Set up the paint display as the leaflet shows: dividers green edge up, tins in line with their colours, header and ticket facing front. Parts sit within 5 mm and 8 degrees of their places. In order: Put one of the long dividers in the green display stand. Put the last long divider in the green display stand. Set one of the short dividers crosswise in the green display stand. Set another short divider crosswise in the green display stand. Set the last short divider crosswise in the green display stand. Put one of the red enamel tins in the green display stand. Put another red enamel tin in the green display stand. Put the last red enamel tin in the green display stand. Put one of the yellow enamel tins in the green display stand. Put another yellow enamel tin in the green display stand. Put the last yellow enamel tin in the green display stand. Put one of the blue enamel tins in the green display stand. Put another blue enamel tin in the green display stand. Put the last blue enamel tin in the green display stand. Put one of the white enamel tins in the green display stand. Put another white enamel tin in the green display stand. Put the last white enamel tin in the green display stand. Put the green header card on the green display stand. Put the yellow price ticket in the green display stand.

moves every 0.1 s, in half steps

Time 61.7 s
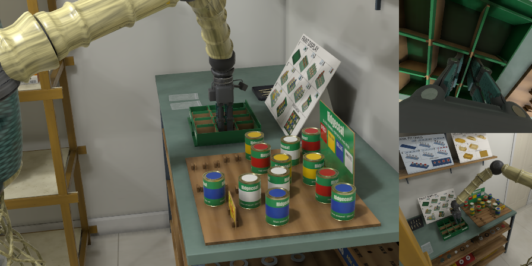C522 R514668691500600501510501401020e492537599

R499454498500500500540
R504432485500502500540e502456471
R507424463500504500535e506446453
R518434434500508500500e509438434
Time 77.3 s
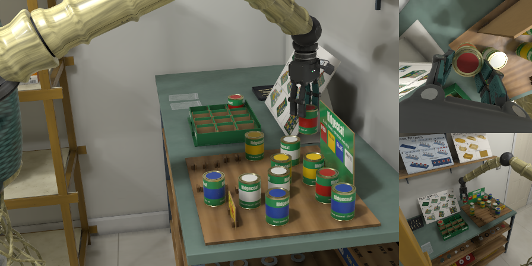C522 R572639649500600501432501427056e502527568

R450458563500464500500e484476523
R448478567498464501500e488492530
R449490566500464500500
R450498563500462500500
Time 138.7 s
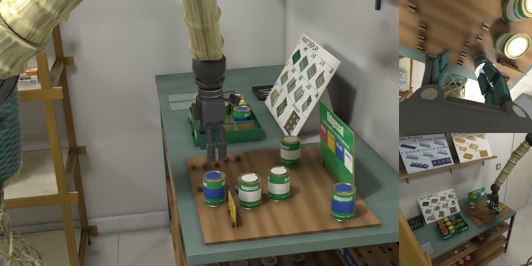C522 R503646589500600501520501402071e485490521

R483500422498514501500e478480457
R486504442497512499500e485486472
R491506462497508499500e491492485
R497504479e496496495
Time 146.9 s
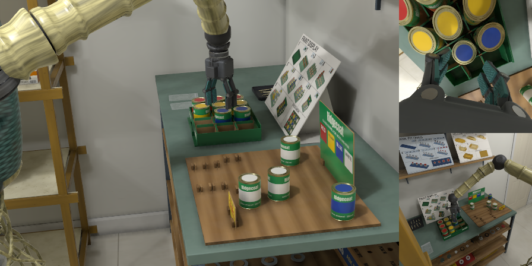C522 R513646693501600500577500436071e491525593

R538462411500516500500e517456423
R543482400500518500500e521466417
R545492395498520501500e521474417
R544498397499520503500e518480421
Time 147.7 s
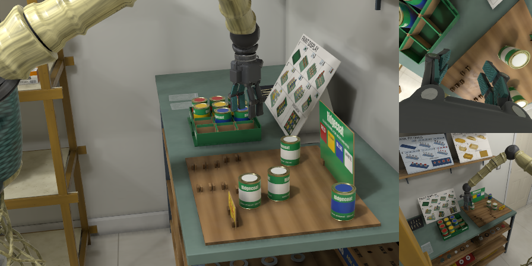C522 R530641653500600501558501419071e499514557

R544498397498518501500e506490424
R544498397498518501500e505492422
R544500397500520500500e503494421
R544500397499520498500e501496422
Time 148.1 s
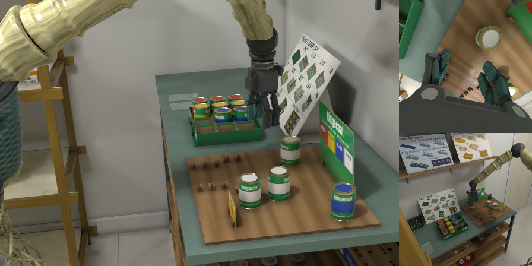C522 R541641628500600501544501410071e500512540

R544498397497518499500e500498425
R544498397498518501500e498500426
R543500398500520500500e494502427
R543500395500520500500e494504426
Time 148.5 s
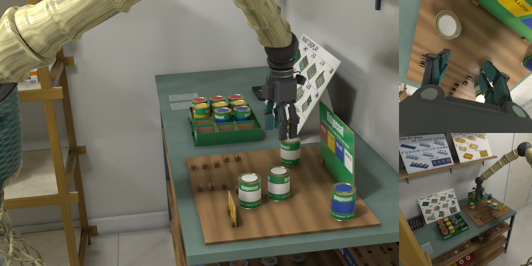C522 R551641606500600501531501405071e500512523

R543498395498518501500e493506428
R545498399497518499500e493508433
R543500400499520498500e491510434
R544498397500520500500e489510434
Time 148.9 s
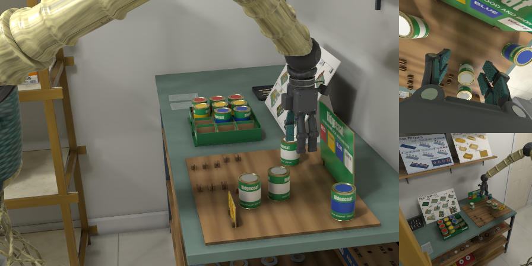C522 R561641584500600501517501401071e498514508

R543500398500520500500e489514439
R543502400497518499500e489516443
R542506403497518499500e491518449
R535510415498516501500e494518459
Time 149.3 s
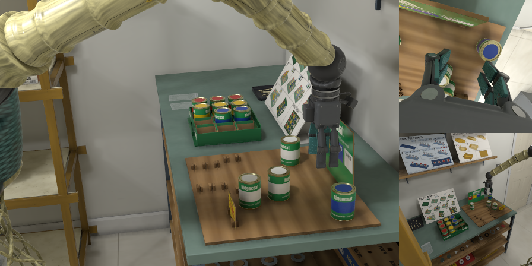C522 R571642562500600501503501400071e496518494

R529516431500514500500e496518469
R520524453499508498500e501518484
R510524475499504498500e505514496
R503516492e504508500
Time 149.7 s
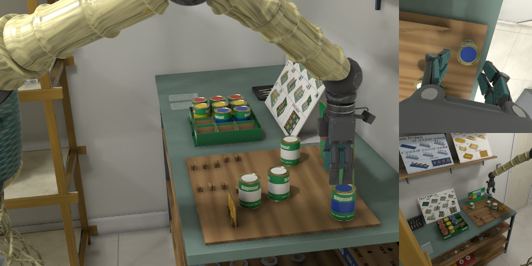C522 R576646551500600501496501400071e496522490

Re503502501
hold
hold
hold
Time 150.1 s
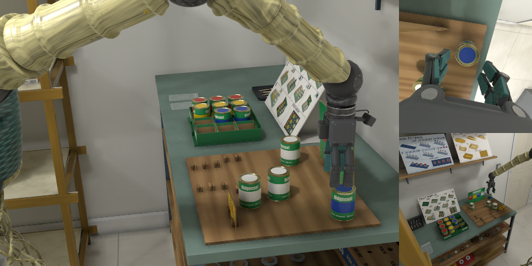C522 R576647550500600501496501400071e496522490

hold
R498520501
R500542500
R500552500498500501500
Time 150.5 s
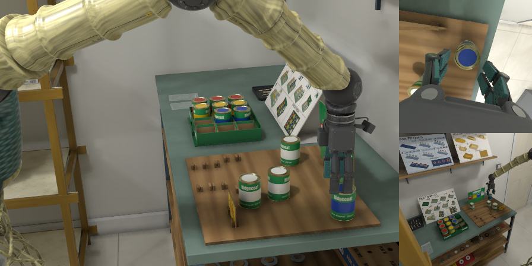C522 R576653550500600501496501400071e498524491

R501544502e512522512
R498524501
R497508499
R498496501
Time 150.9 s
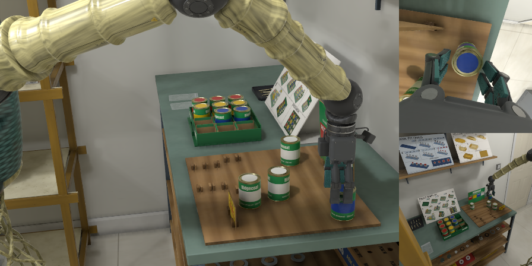C522 R577658550500600500496500400071e499527493

hold
hold
hold
R498498501499500498472
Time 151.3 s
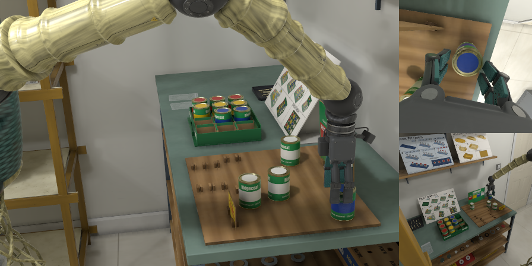C522 R577658550500600500496500400071e499527493

hold
R498498501500500500500
hold
hold
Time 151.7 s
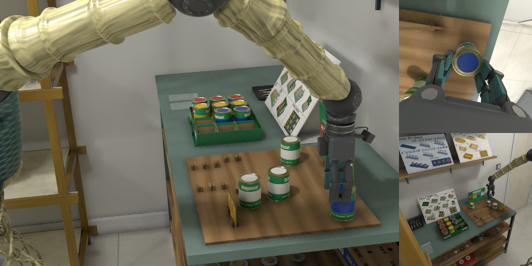C522 R576658550500600500496500400056e499527493

hold
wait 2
R498480501
R498456501
R498426505e481468483
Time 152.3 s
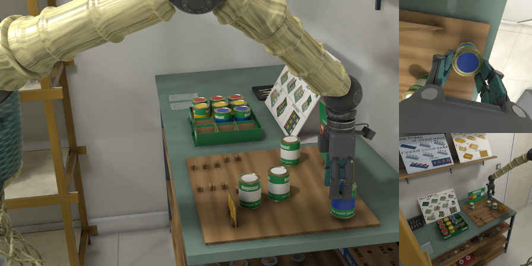C522 R577654550500600500496500400056e498525492

R492408515500498500500e476460482
R478410542500494500500e479456499
R462428569500488500500e484454518
R451456589500484500500e495462536
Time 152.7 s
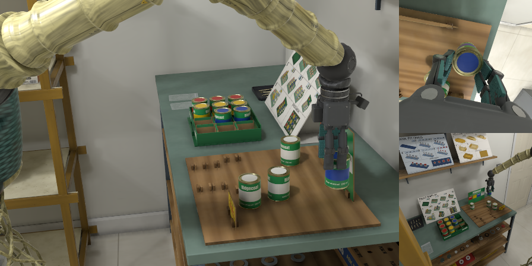C522 R572637558500600501500501400056e494516492

R445478599498482501500e503474545
R443492600500482500500e507480552
R445498599500482500500e508482554
R446500596500482500500e509486556
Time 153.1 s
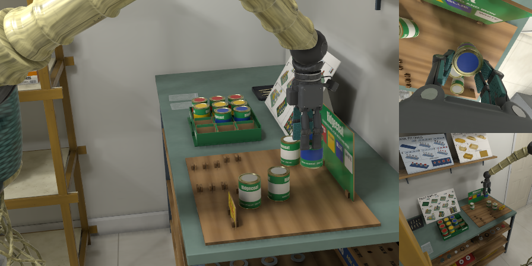C522 R561635579500600500513500401056e495511503

R445498599502482499500
R445498599502482499500
R443496600500480500500e507488565
R443496600500482500500e507492565
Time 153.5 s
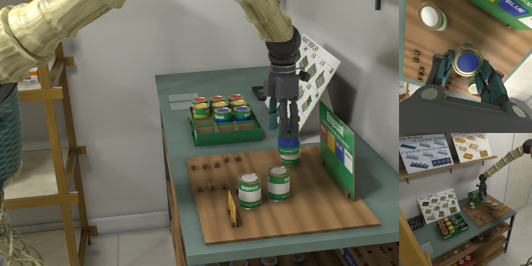C522 R549635600501600500527499404056e496507517

R446498596501482502500
R446498596503482501500
R446498596502482499500e500494571
R445496599502482499500e500498571
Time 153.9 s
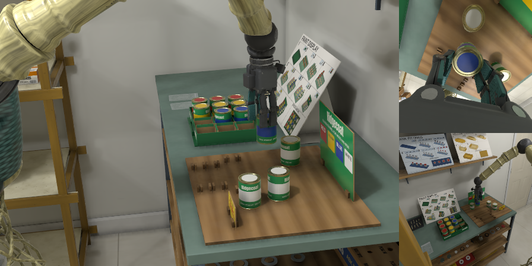C522 R537635620501600500540500408056e496505533

R445496599500482500500e499500573
R446496596500482500500e496502575
R445498599500482500500e494502576
R446498596502482499500e492504577
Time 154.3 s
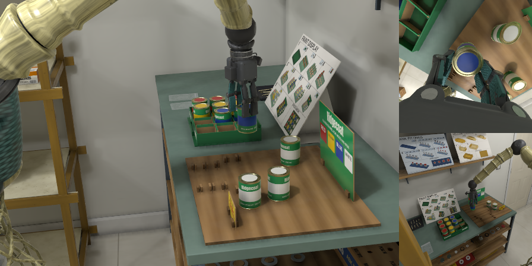C522 R525635641500600499552499415056e496506550

R445496599502482499500e490506578
R445498599502482499500e490510578
R445498599500482500500e487510579
R444498597501482502500e486512578
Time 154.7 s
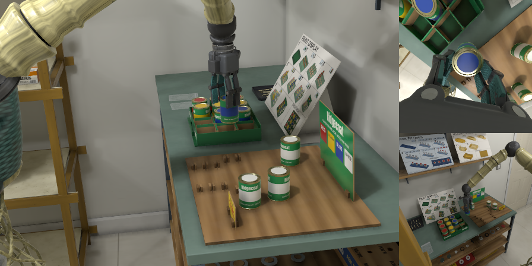C522 R513635663501600500563499422056e493507567

R446498596503482501500e484516574
R446498596502482499500e482518575
R448500591502482499500e480520576
R453502582500484500500e481520567
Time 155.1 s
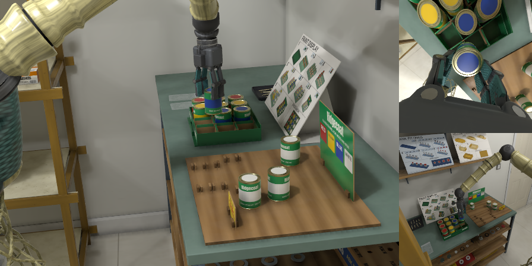C522 R503635681500600500572500430056e489511583

R462506569500488500500e484520556
R474510548502490499500
R482512533
R492508515
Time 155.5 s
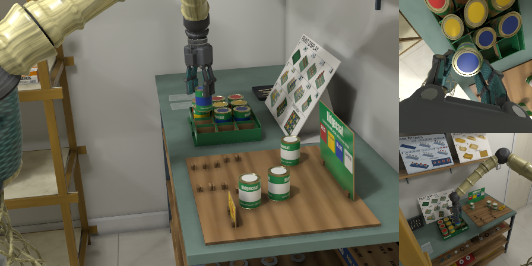C522 R495637694500600500578500437056e486515593

R497502504500498500500
hold
R499498498
hold
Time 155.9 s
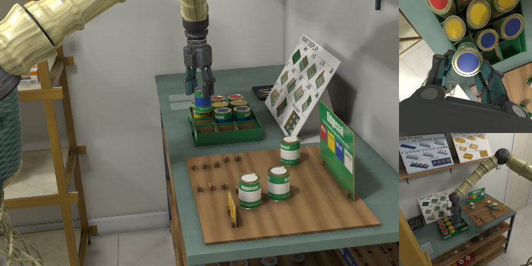C522 R495638695500600500578500438056e486515594

hold
R500512500500502500500
R500528500502504499500
R498544501
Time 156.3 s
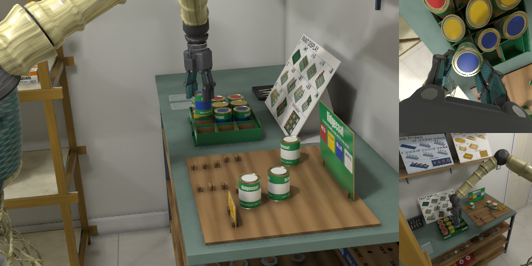C522 R495641695500600500577500437056e486517595

R498550501e507530514
R497556499e508536516
R499556498e506534517
R500550500e504530518
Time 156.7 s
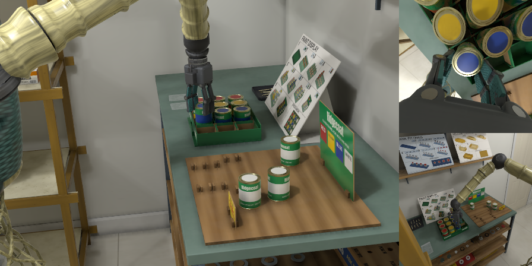C522 R495653695500600500577500437056e487524598

R500542500e503526516
R500522500e502514508
hold
R497500499
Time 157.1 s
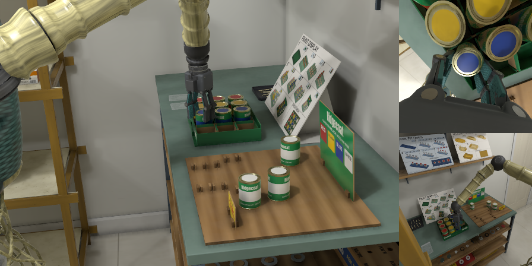C522 R495658695501600501577500436056e488527600

hold
R498502501498500501515
hold
R500502500500500500500
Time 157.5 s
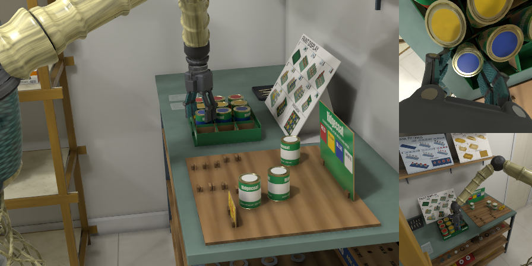C522 R494659695500600500577500436071e488527600

hold
hold
hold
hold
R500478500
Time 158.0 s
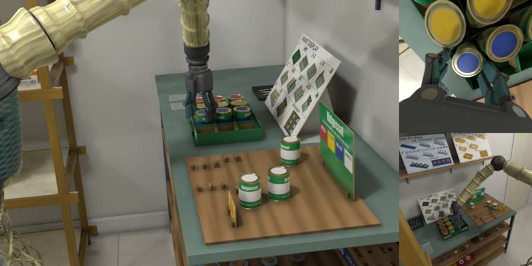C522 R495659695501600500577500436071e488527600

R501454497
R509432487e501460469
R523426474e508458452
R544438453e517464437
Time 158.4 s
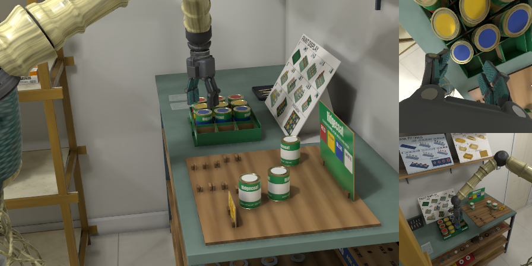C522 R498644691501600501577500437071e488519594

R561460432e525476426
R570480423e530490424
R572492419e530496424
R572498419e528500427
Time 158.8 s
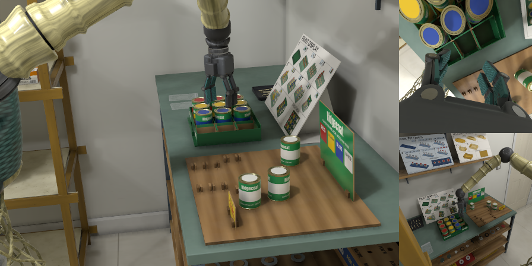C522 R513641675501600501577500437071e494516578

R571500420e526502428
R571500420e524504429
R571500420e522508430
R571500420
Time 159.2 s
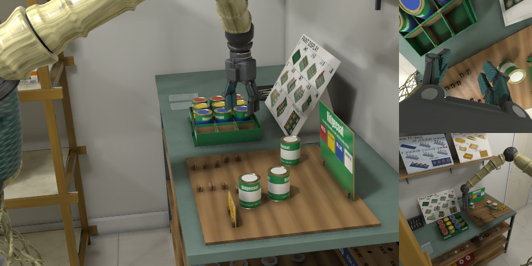C522 R529641657501600501577500437071e499517562

R571500420500500500500
R572498422e517512432
R571500420e516516435
R570504423e514518440
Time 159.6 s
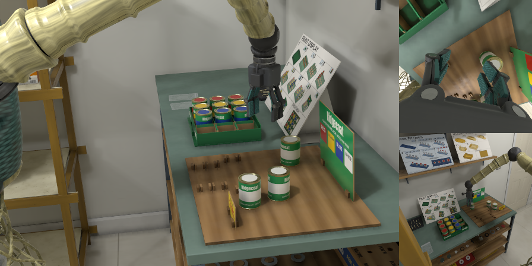C522 R545641640500600501577500437071e503520548

R567508426
R556514436
R545520450
R528524469500500500500
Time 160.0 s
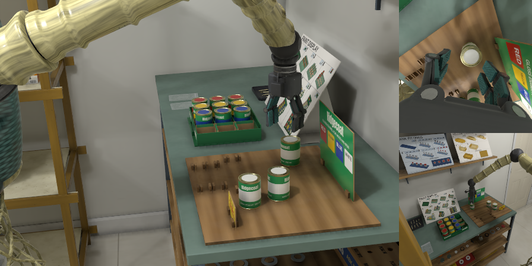C522 R556644628500600501577500437071e505524538

R516526482
R506516493e505514496
hold
R498498501
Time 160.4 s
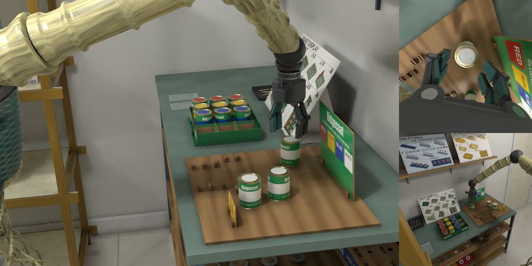C522 R558647626500600501577501437071e506527537

hold
R498502501
R498522501
R498542501
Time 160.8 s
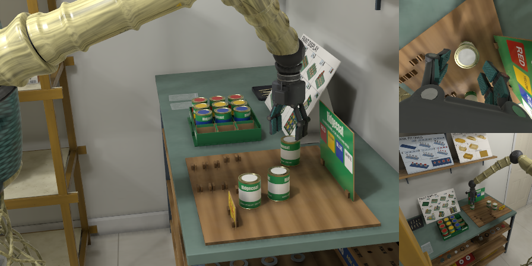C522 R558650626500600501577500437071e507527537

R498548501
R498540501499500498500
R497524499
hold
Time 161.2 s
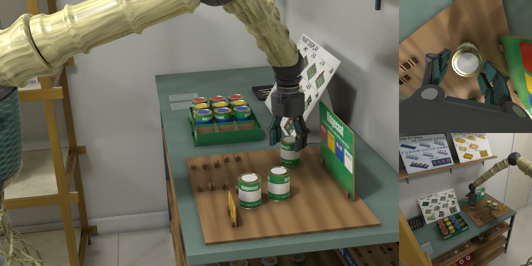C522 R558658626501600500577500437071e508531541

R498498501500500500500
hold
R500498500500500500472
hold
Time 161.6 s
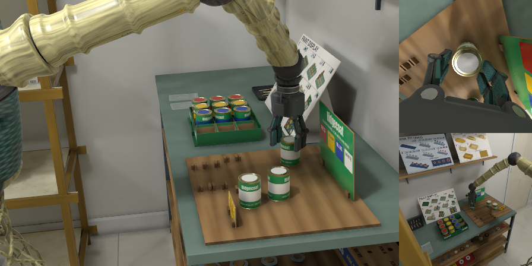C522 R558658626501600500577500437067e508531541

R498498501
hold
hold
hold
R498478501e499494489
